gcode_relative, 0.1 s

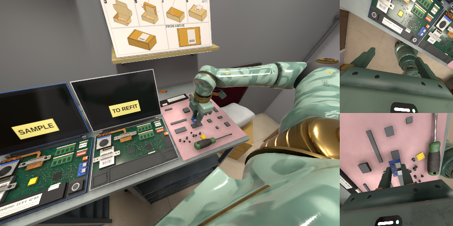R 369 -366 64, 1 -1 -100, -96 27 -1, 27. L 401 284 272, 0 0 -100, 0 -100 0, 110. Base. Head -36 46. Camera 150 -47 477, 56 -41 -72, -59 -81 0

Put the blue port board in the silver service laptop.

T1 G91 G1 X0.5 Y15.2 Z-0.2 A0.0 B0.2 C8.7 S15.9
